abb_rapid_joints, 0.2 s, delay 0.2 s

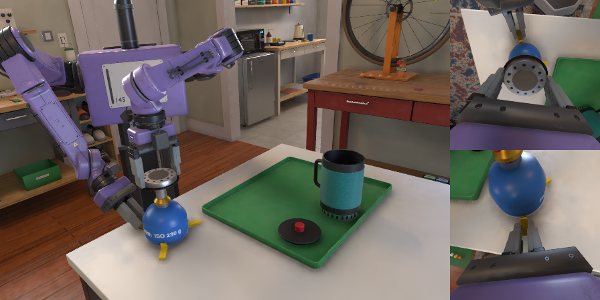R joints 118 10 21 111 158 -30 -13, 501 -45 21, 51 54 -67, 73 -69 0, 15. L joints 107 8 67 64 86 96 -135, 560 19 170, 0 0 -100, -40 91 0, 82. Torso joints 730. Camera 1281 3 506, -90 22 -37, 26 96 -6
T_ROB_R: MoveAbsJ [118.1,10.1,20.9,111.4,157.7,-30.0,-12.9], vmax, fine, tool0;
T_ROB_R: g_MoveTo 15.3;
T_ROB_L: MoveAbsJ [107.0,7.6,66.7,63.9,86.5,96.2,-135.0], vmax, fine, tool0;
T_ROB_L: g_MoveTo 82.5;
Set_torso [729.9];

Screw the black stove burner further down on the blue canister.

T_ROB_R: MoveAbsJ [118.1,9.9,20.8,111.4,158.0,-30.1,-13.0], vmax, fine, tool0;
T_ROB_R: g_MoveTo 12.4;
T_ROB_L: MoveAbsJ [107.0,7.3,66.3,63.3,86.9,96.5,-154.8], vmax, fine, tool0;
T_ROB_L: g_MoveTo 79.0;
